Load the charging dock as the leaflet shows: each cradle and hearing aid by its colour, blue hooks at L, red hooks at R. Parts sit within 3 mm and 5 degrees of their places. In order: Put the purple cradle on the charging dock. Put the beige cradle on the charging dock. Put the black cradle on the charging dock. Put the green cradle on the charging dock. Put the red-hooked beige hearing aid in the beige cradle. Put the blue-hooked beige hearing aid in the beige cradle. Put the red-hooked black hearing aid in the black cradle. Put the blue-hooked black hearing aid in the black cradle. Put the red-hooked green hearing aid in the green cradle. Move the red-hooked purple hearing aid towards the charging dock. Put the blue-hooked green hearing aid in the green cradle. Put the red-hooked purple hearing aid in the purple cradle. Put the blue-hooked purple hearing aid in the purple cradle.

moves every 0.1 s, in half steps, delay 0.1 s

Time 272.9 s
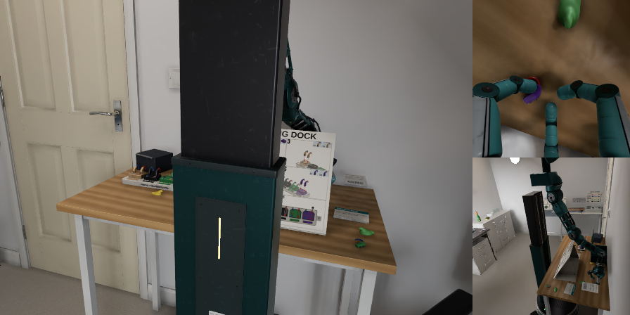C515 R577609541491599487403494523030t500467642i516509637m484509637e535517504

R480502489496528497500
R483500491498524498500
R487500494498520498500
R491500494498514500500
R494500497498510500500
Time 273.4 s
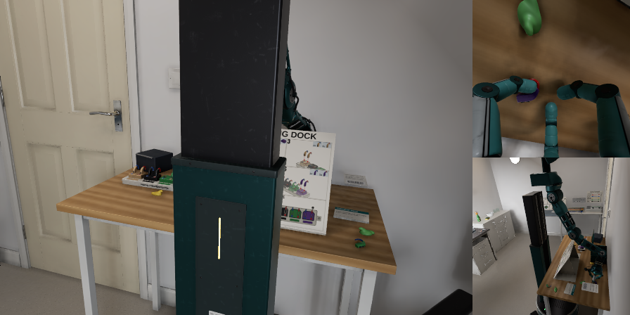C515 R573609538491599487410497544030t500467642i516509637m484509637e533518505

R498496498
R502492500
R502484502
R502476502
R502470500
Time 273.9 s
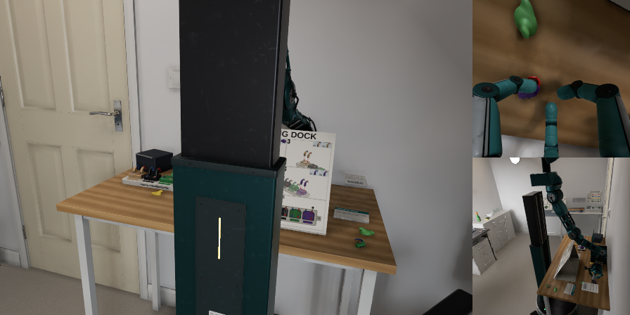C515 R573607538490599487412498547030t500467642i516509637m484509637e533518504

R500470498
R500480500
hold
hold
hold
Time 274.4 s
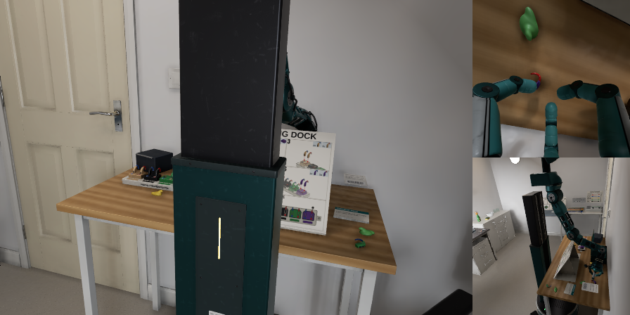C515 R573602538490599487412498547030t500467642i516509637m484509637e531520501

hold
R505500497504510501500t500502494i503502500m497502500
R509500493506520503500t500508494
R516502490508530503500t500500496i502501499m498501499
R520502491510538504500t500500499i498499498m502499498
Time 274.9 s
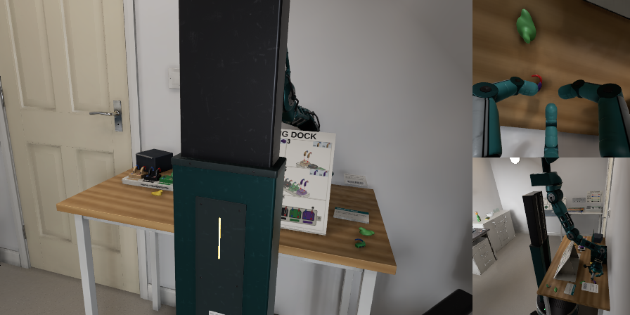C515 R574602537488599490416495555031t500471637i518511637m482511637e532519501

R522504487510544504500t500500499i501500500m499500500
R522504487508544499500t500508500
R519504497504526488500t500499500i499500500m501500500
R511504510501506480500t500502498i496498498m504498498
R503504517499490480500t500502499i501500500m499500500
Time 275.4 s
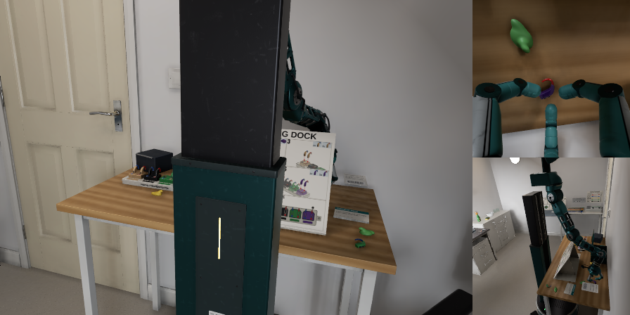C515 R579603536491600501437493577030t500473637i518510636m482510636e537518501

R497502518499484484500t500506498i499499499m501499499
R498500512t500506499i497499499m503498499
R499500504500496498500t500502501i502501501m498501501
hold
hold
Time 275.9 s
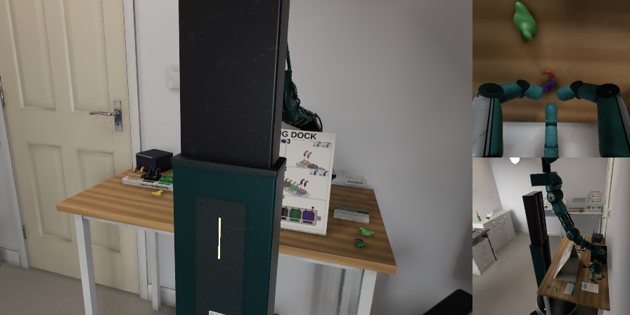C515 R579603539500600500431500572023t500478636i516509635m484509635e534519501

R500512500
R500526500500502500500
R502532500
R502530500
R500522500
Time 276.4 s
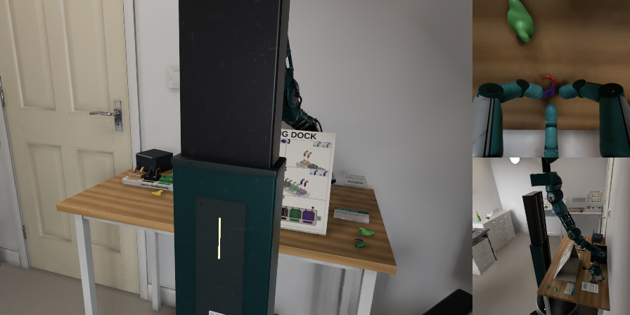C515 R580609539500600500431500573028t500477636i519511636m481511636e536517504

R500514500
R500506500
hold
hold
hold
Rt500505500i496498500m504498500
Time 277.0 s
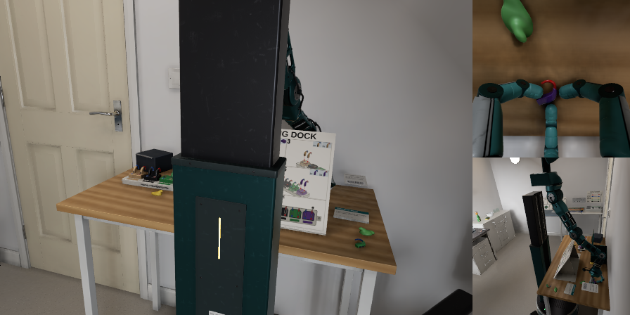C515 R580611539500600500431500573028t500477636i519511636m481511636e538516506

hold
Rt500505500
Rt500504500i496498500m504498500
Rt500504500i496498500m504498500
Rt500501500i496498500m501499500
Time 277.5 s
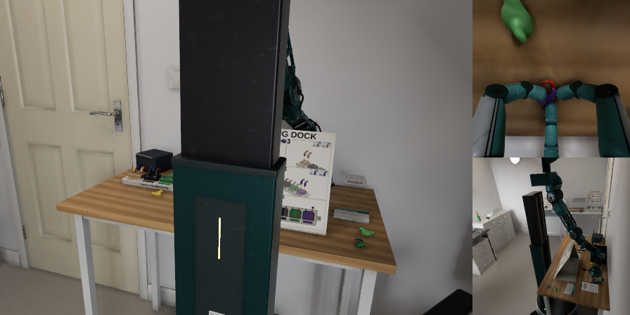C515 R580611538500600500431500573018t500483636i515509636m485509636e537516506

Rt500500499i499499499m501499499
Rt500502497i497498497m504498497
R500498500
R500494500t500504498m504497497
R500490500m504498498
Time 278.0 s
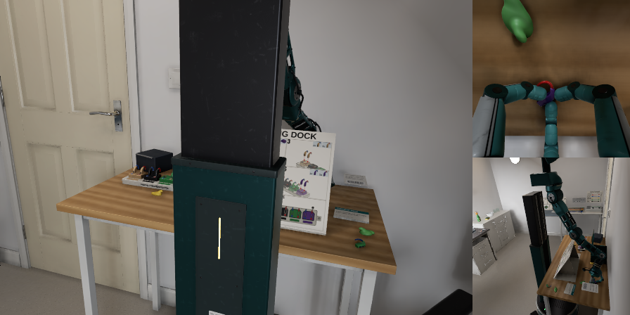C515 R580611538500600500431500573015t500483636i513507635m486508636e537516506

R500486500i498499499
R500480500
R500472500500504502500
R505470497505516507500
R511474494512532516500
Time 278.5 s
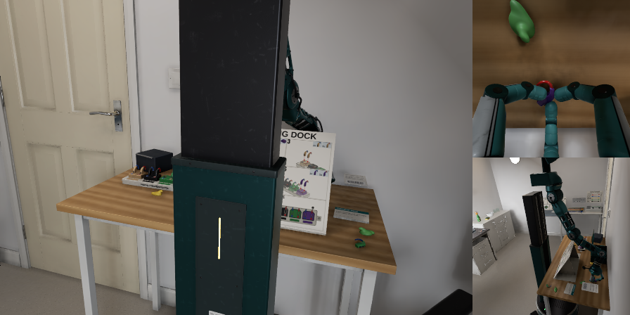C515 R580607538499600500432499573014t500484636i512507635m487508636e535518503

R514478488516546525500
R520472489516554527500
R530454489512558524500m503497498
R543432487505558517500m503497498
R560418481499548506500m502497498
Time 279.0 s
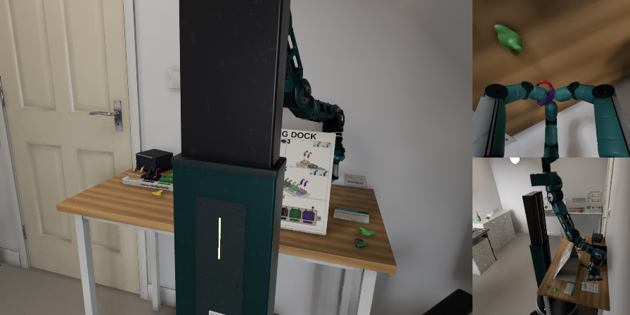C515 R584598536484597516470479593014t500484636i512507635m487508635e543517499

R577416476495532491500i499498500m502497499
R588420472491516478500i499498500m502497499
R594426469489508468500t500504497i499498499m502497498
R594434471490504462500i499498499m502497498
R588438472490502460500i499498499m502496498
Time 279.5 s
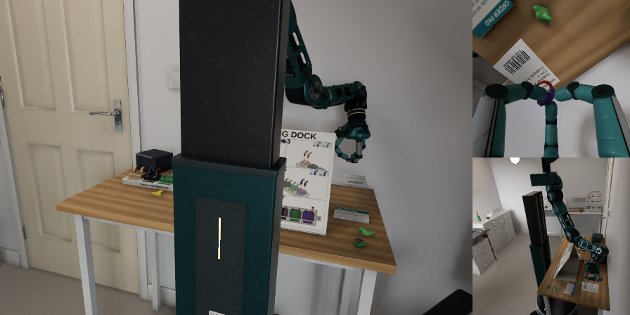C515 R607575528504599515494485599014t500484636i512507636m487508636e551514498

R579444474490500460500i499498499m502496498
R567452476492500462500i499498499m502496498
R554462482493498468500i500498499m502496498
R543470487494498475500i500498499m502496498
R528480490497500483500i500498499m502496498
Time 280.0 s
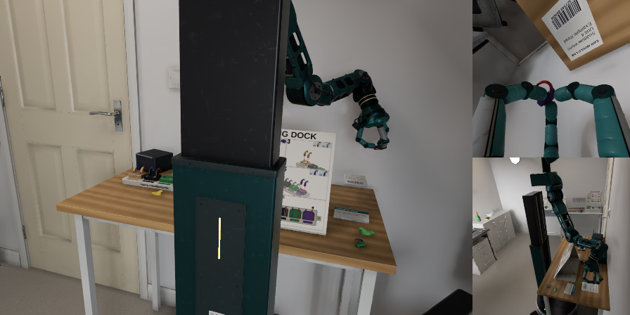C515 R626562522535594508490496599014t500484636i512507636m487508636e551514497

R513490496i500498499m502496498
Ri500498500m502496499
Ri500498500m502496499
Ri500498500m502496499
Ri500498499m502496498
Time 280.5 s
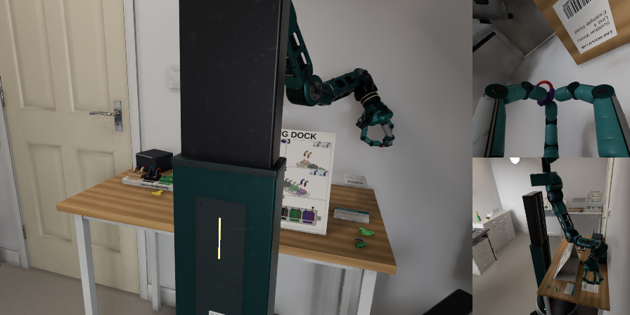C515 R629560521539592507490497599014t500484636i512507636m487508636e551514497

Ri500498499m502496498
Ri500498499m502496498 B493500500
Ri500498499m502496498 B480500500
Ri500498499m502496498 B465500500
Ri500498499m502496498 B453500500
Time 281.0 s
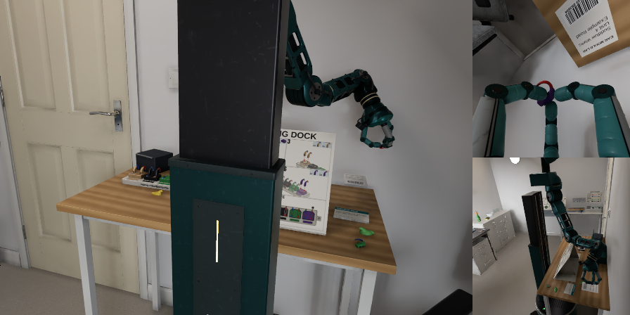C515 R628561518539592506490498599014t500484636i512507636m487508636e550514494

Ri500498499m502496498 B444500500
Ri500498499m502496498 B440500500
Ri500498499m502496498 B439500500
Ri500498500m502496498 B442500500
R501502504i500498500m502496498 B449500500
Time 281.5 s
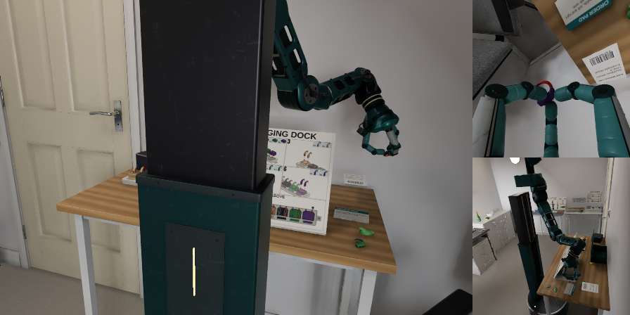C515 R618560487539592507490497599014t500484636i512507635m487508636e541514466

Ri500498500m502496498 B460500500
Ri500498499m502496498 B473500500
Ri500498499m502496498 B488500500
R503504509498500500500i500498499m502496498
Ri501498500m502496499
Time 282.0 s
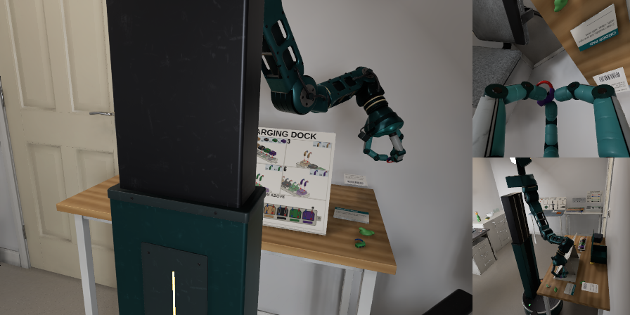C515 R612559472540592507490497599014t500484636i512507636m487508636e535514449

Ri501498500m502496499
Ri501498500m502496499
Ri500498500m502496498
Ri500498500m502496498
Ri500498499m502496498
